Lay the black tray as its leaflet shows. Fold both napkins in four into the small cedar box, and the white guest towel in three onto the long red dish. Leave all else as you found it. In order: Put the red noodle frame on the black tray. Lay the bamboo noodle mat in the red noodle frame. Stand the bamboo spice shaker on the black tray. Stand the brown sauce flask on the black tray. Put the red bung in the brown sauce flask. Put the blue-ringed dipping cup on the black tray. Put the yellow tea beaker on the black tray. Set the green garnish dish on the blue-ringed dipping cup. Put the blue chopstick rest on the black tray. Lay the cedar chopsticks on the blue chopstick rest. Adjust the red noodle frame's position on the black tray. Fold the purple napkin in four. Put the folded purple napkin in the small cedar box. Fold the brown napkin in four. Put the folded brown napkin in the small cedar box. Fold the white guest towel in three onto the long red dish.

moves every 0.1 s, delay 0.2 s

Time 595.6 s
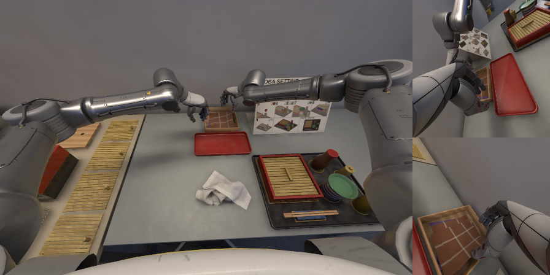C551 R528630408496600501447496585067t512509634i525593635m506592635r489593631e600549323 L488617369497600508408501461026t515470634i525428636m506428635r489428631e390568312 E497550

R501505499500508500500
R501505500499508500500
R502505500499507500500
R502505499499507500500
R502505499499508500500
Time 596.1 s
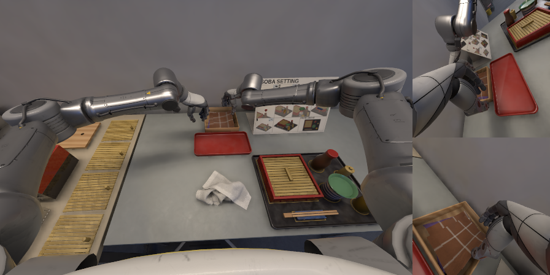C551 R529633409496600500460498592067t512509634i525593635m506592635r489593631e599553324 L488617370497600508408501461026t515470634i525428636m506428635r489428631e390568312 E497550

R501506500499508500500
R501507500500508500500
R502508500500508501500
R502508500500507501500
R502508500500507501500
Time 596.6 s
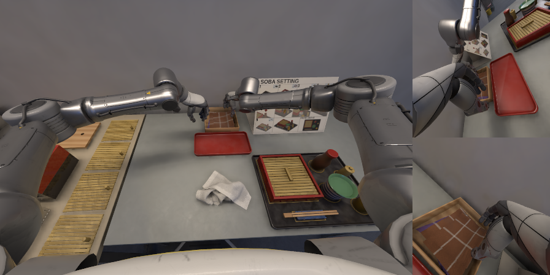C551 R530637409496600499474500597067t512509634i525593635m506592635r489593631e599558324 L488617370497600508408501461026t515470634i525428636m506428635r489428631e390568312 E497550

R502509499500508501500e494508502
R502509499500508501500
R501507500500507500500
R501506500500506500500
R501505499500504501500
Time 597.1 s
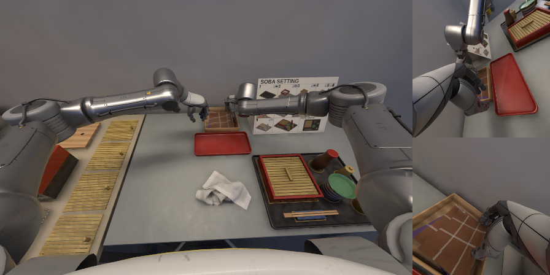C551 R531643409493600499488500599067t512509634i525593635m506592635r489593631e598562324 L488617370497600508408501461026t515470634i525428636m506428635r489428631e390568312 E497550

R501503499500503500500
R501501499500502500500
hold
hold
hold
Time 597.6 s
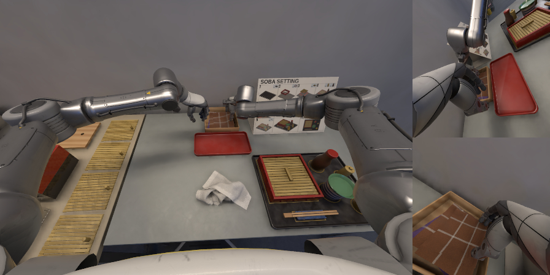C551 R531645410493600499495500600067t512509634i525593635m506592635r489593631e596565324 L488617369497600508408501461026t515470634i525428636m506428635r489428631e390568312 E497550

R500500499
R500502499
R499504499
R499505499
R500505498
R500505498
R500504499
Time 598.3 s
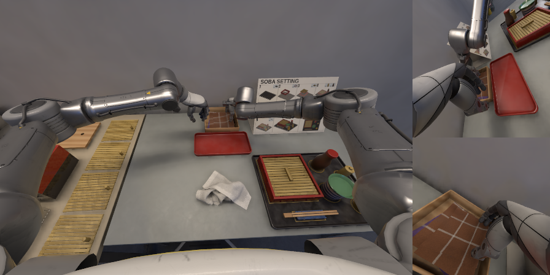C551 R531647410493600499494500600067t512509634i525593635m506592635r489593631e596566324 L488617370497600508408501461026t515470634i525428636m506428635r489428631e390568312 E497550

R500504499
R500505499
R499505499
R499504499
R500504499
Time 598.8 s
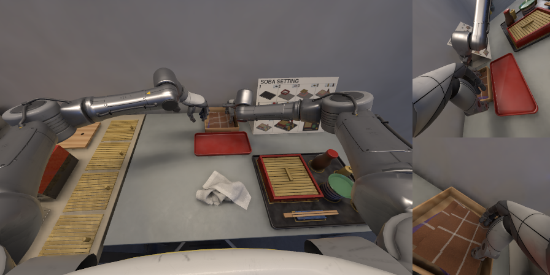C551 R531650410493600499494500600067t512509634i525593635m506592635r489593631e595569323 L488617370497600508408501461026t515470634i525428636m506428635r489428631e390568312 E497550

R500504499
R500505499
R500505498
R500505498
R500504499
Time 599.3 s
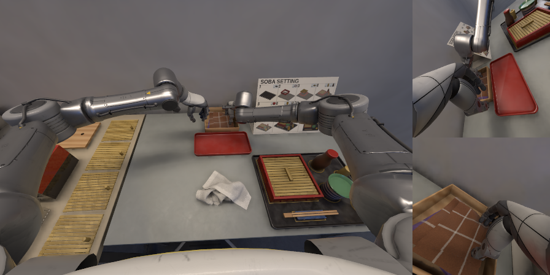C551 R531653410493600500495500600067t512509634i525593635m506592635r489593631e595571323 L488617370497600508408501461026t515470634i525428636m506428635r489428631e390568312 E497550

hold
R500499499
Rm500501501
Rr500501500
Ri500500501
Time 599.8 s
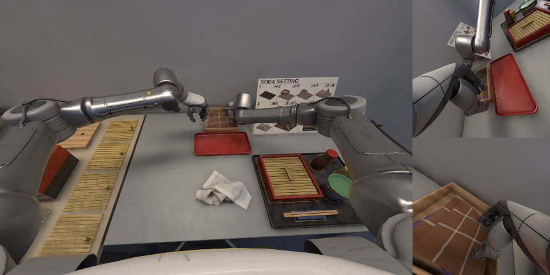C551 R531654410493600500494500600067t512509634i525593635m506592635r489593631e594572323 L488617370497600508408501461026t515470634i525428636m506428635r489428631e390568312 E497550

R500499498t500500499
hold
Ri500500499
R500496499
R500491498t500500501
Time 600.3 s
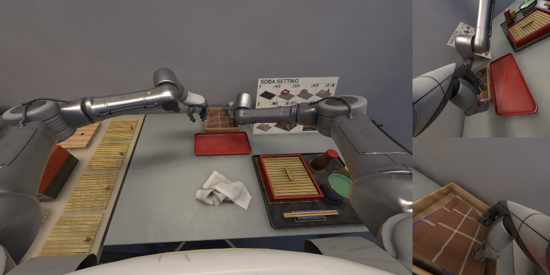C551 R531654410493600500495500600067t512509634i525593636m506593636r489594631e594572323 L488617370497600508408501461026t515470634i525428636m506428635r489428631e390568312 E497550

R499484498
R499478498r500499500
R500475498
R500473496500499499500
R500473493500499498500
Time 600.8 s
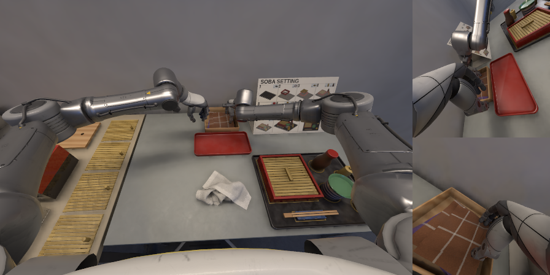C551 R531648410493600500495500600068t512509634i525593635m506593636r489594631e596568323 L488617369497600508408501461026t515470634i525428636m506428635r489428631e390568312 E497550

R501473491500500498500e503480502
R501473490500500497500
R501474489500500497500
R500476489500500497500
R500478491
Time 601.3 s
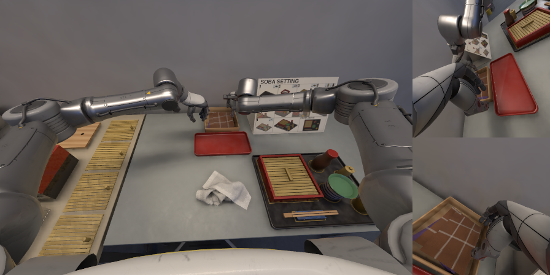C551 R532634406496600501494499600067t512509634i525593635m506593636r489593631e600558323 L488617370497600508408501461026t515470634i525428636m506428635r489428631e390568312 E497550

R501483493499500498500
R501487495
R499493496
hold
R500499499
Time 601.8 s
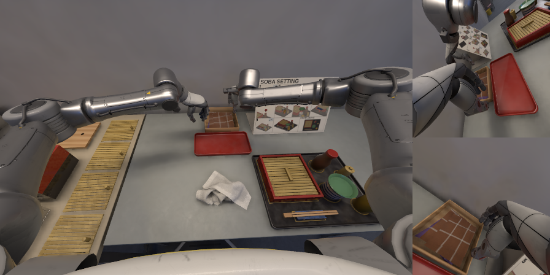C551 R532624403500600500494500600067t512509634i525593635m506593636r489593631e603552322 L488617370497600508408501461026t515470634i525428636m506428635r489428631e390568312 E497550

hold
hold
hold
B498499500
B490495500
B478490500
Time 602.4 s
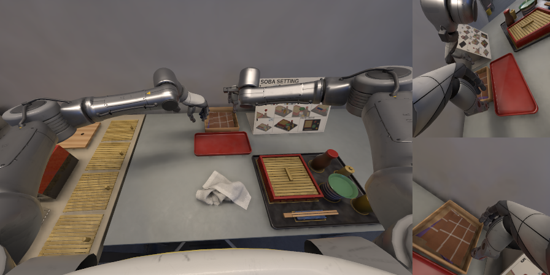C551 R532623402500600500494500600067t512509634i525593635m506593636r489593631e603551322 L488617370497600508408501461026t515470634i525428636m506428635r489428631e390568312 E497550

B466484500
B456480500
B449477500
B446475500
B445474501
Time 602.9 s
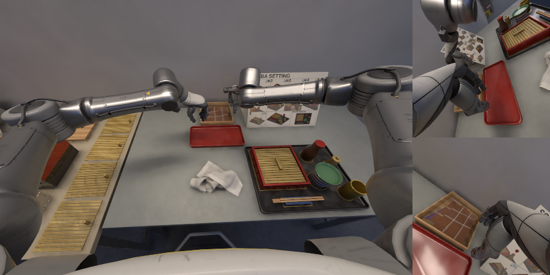C551 R532623402500600500494500600067t512509634i525593635m506593636r489593631e602551324 L488617369497600508408501461026t515470634i525428636m506428635r489428631e388568314 E497550

B447475501
B452478500
B460481499
B471486500
B482492500
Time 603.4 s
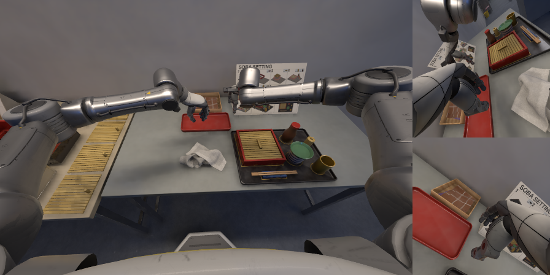C551 R532623403500600500494500600067t512509634i525593635m506593636r489593631e601551325 L488617370497600508408501461026t515470634i525428636m506428635r489428631e388568315 E497550

hold
hold
hold
hold
hold
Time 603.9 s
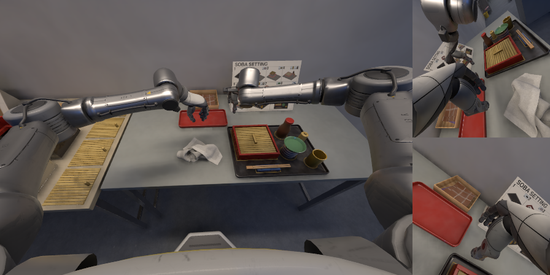C551 R532624403500600500494500600067t512509634i525593635m506593636r489593631e603551322 L488617370497600508408501461026t515470634i525428636m506428635r489428631e390568312 E497550

R500497493500498500500t500501500i500496501m500497500r500498500 L499498496t500502500i500498500m500498500r500497500
R497499491500495500500t501504500i500493501m500494500r500494500 L495500498500501500500t499506500i500495500m500494500r500494500
R495500488500493500500t501508499i500490500m500491499r500491500 L492500499t499509500i500492500m500491500r500491500
R495500484500491500500t502510500i500496500m500494500r500495500 L491500498500502500500i500493500
R495499480500489500500t501504500i500496500m500495500r500495500 L490499497500503500500
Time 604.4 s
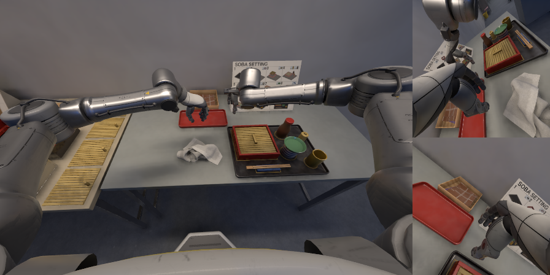C551 R531623400500600500489500599060t512512634i525587636m506589636r489589631e604551321 L486617369497600508408501462034t514474634i525424636m506424635r489423631e389568312 E497550

R494498478500488500500t500503500i500497500m500496500r500496500 L489499497499502500500
R494498477500487499500t500501500i500498500m500499500 L488499497499502500500
R494498478500487499500t500506499i500496499m500498499 L487500497499503500500
R494498478500488500500t500502500i500499500m500499500e507495495 L487500497
R493499478500488500500t500503500i500498500m500498500e505494496 L488500497500502500500
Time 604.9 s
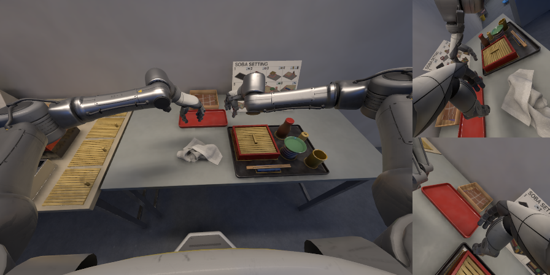C551 R529623389501600501468500595046t513519634i525581636m506582635r489581631e609550318 L481617368498600508406500466044t514479634i525419636m506419635r489418631e385567309 E497550

R494498478500487500500t500499500i500501500m500500501 L489499497500503500500
R494498478499487500500t500499500 L488499497499503500500
R494499478499488500500 L488499497499502500500
R494501479500488500500m500500499 L488500497499502500500
R493502480500487500500 L487500497500502500500
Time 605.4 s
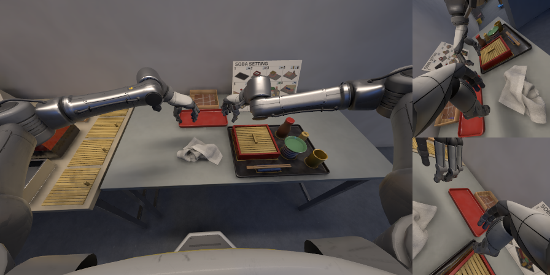C551 R525622378501600501446500584043t514521634i525580635m506581636r489581631e614547315 L474617367498600507404500470044t514479634i525419636m506419635r489418631e380565306 E497550

R493503481500487500500 L488500497500503500500
R494504482501488500500 L489501497499503500500
R494505482501488499500 L488501497499502500500
R493505482500487499500 L488501497500502500500
R492505482500487500500 L489501496500503500500
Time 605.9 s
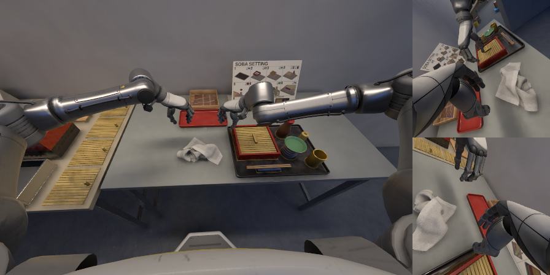C551 R522624368501600503428499569043t514521634i525580635m506581635r489581631e616546313 L468617366499600506403500475044t514479634i525419636m506419635r489418631e376564303 E497550

R493506483501488500500 L488502496499503499500
R494506483501488500500e496495503 L488502497499502499500e496499496
R493505483500487500500e495493504 L489502496499502499500e496498496
R493505483500487499500e495495504 L489503496499503498500e496500496
R493506482501488499500e495497504 L488504496499503498500
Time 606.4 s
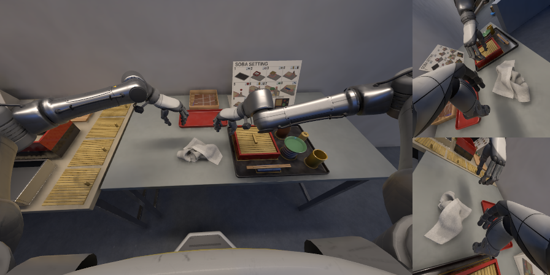C551 R518628359501600505413499550043t514521634i525580635m506581635r489581631e616546313 L461619365500600505402501480044t514479634i525419636m506419635r489418631e373564300 E497550

R493505483501488500500 L489503496500503499500
R494505483501487500500 L490503496500503499500
R494505483501487500500 L489503496499503499500
R494506483500488499500 L489504496499502499500
R493506483500488499500 L489504496499502498500
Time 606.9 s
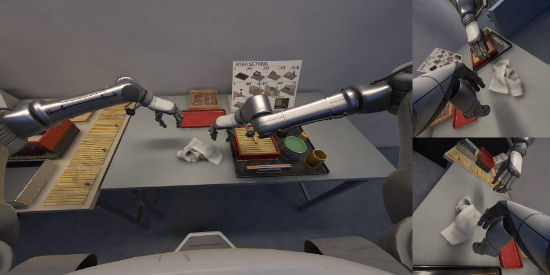C551 R515631350501600507404499527043t514521634i525580635m506581635r489581631e614543314 L456621363504600504401504485044t514479634i525419636m506419635r489418631e369564296 E497550

R493507483501488500500 L490504496499503498500
R494509483501487500500 L490504496500503499500
R494513484501487500500 L489504496500503499500
R494517486501488500500 L489503496499503499500
R495520488500489501500 L490503496499502499500
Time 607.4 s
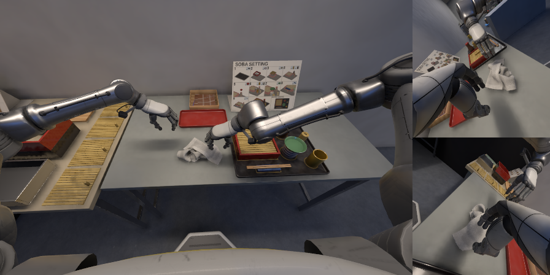C551 R511635342500600509400499503043t514521634i525580635m506581635r489581631e610541317 L450624361507600503401507490044t514479634i525419636m506419635r489418631e367566293 E497550

R496520490500490501500 L492503496499502499500
R497516492501492501500 L494503497
R498510493501495501500 L496501498500501500500
R500505496500497500500 L498500498
hold
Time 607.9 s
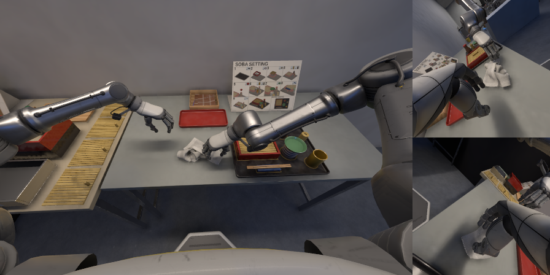C551 R509645337496599510401498485043t514521634i525580635m506581635r489581631e604543321 L445626360509600501401509494044t514479634i525419636m506419635r489418631e365567291 E497550

hold
hold
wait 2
R501500499 L502499499
hold
hold
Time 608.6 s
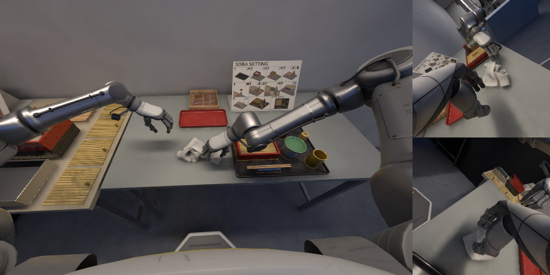C551 R508646336496599510401498483043t514521634i525580635m506581635r489581631e603543322 L445626360509600501401509494044t514479634i525419636m506419635r489418631e365567290 E497550

hold
R500500498500501500500t500503500i500497500m500497500r500497500
R500500499501502500500i500499500m500499500
R501500499501502501500t500507499i500497500m500499500
R501501499501502501500t500501500m500498500r500499500
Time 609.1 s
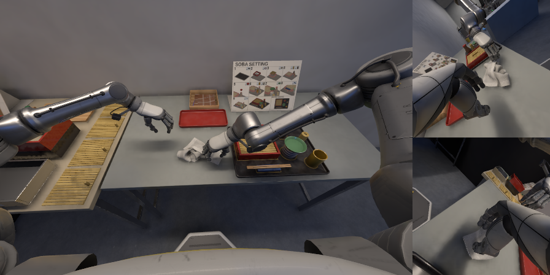C551 R509647337497599510401498484040t514523634i525579635m506579635r489579631e603543322 L445626360509600501401509494044t514479634i525419636m506419635r489418631e365567290 E497550

R500501499502503501500t500502500i500498500m500499500
R500501500502503501500t500498500i500500501
R501501500502503500500t500498500i500501500m500499500
R501501500502503500500
R500501499501503501500
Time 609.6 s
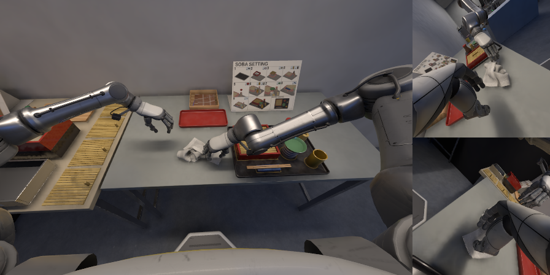C551 R509647337496599513401497489036t514525634i525577636m506578635r489578631e608551319 L445626360509600501401509494044t514479634i525419636m506419635r489418631e365567290 E497550

R500501499501503501500
R500501500502504501500
R501501500502504501500
R501501500502503501500
R501501500502503501500
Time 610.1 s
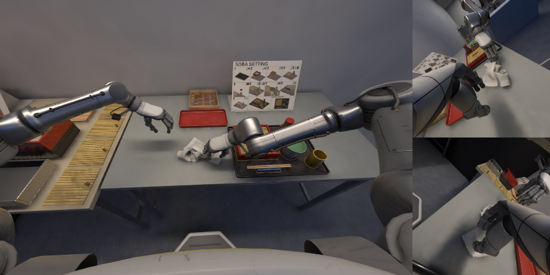C551 R509648338496599515400497496037t514524634i525578635m506577635r489578631e611558316 L445626360509600501401509494044t514479634i525419636m506419635r489418631e365567290 E497550

R500501500502503501500
R500501500502503500500
R501501500502504500500
R500501500502504501500
R500501500502503501500
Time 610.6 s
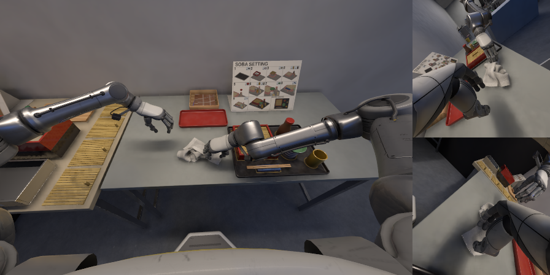C551 R509649338496598519400496502037t514524634i525578635m506577635r489578631e614564314 L445626360509600501401509494044t514479634i525419636m506419635r489418631e365567290 E497550

R500501500502503501500
R501501500502503501500
R501502500501503500500
R500503500501503500500
R500505500501502501500
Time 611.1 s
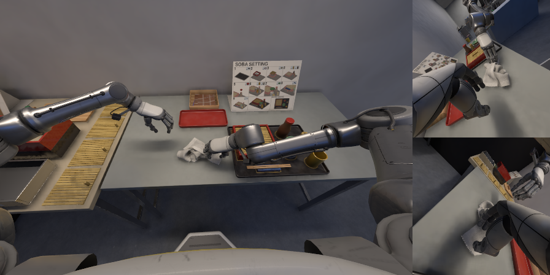C551 R509650339496597522400494508037t514524634i525578635m506577635r489578631e616571310 L445626360509600501401509494044t514479634i525419636m506419635r489418631e365567291 E497550

R500506500501501501500
R500507499
R500505499
R500504499
hold
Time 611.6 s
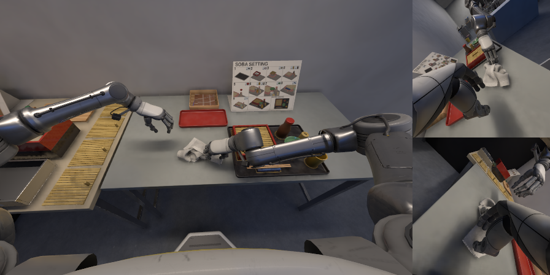C551 R509653340496597523401494510037t514524634i525578635m506577635r489578631e616575309 L445626360509600501401509494044t514479634i525419636m506419635r489418631e365567291 E497550

hold
Rr500499500
Rt500506500i500497500m500499500r500495500
Rt501511498i500494499m500497499
R501501500t501513497i499493498m500496499r500496500
R500502500t499495501i500503501m500502501r500504500
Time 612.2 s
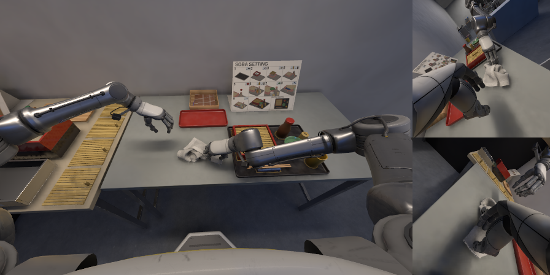C551 R509654340496597523401493510035t514525634i525577635m506577635r489576631e616576309 L445626360509600501401509494044t514479634i525419636m506419635r489418631e365567291 E497550

R500503500t498490502
R500503500
R500503500r500502500
R501503500t499496501
Rt499496501i500502500m500502500
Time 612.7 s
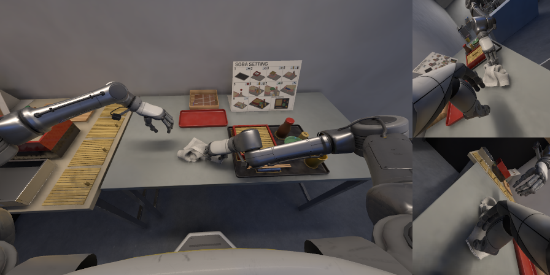C551 R509655340496597523401493510033t515527634i525576636m506576635r489577631e616577309 L445626360509600501401509494044t514479634i525419636m506419635r489418631e365567291 E497550

R501503500t499495501
Rt499494501i501502500
hold
Rt500498501i500499500m500500501r500499500
Rt500503500i500495500m500496500r500495500
Rt501507500i500492500m500492500r500492500
R501502499t502510500i500490500m500490500r500490500
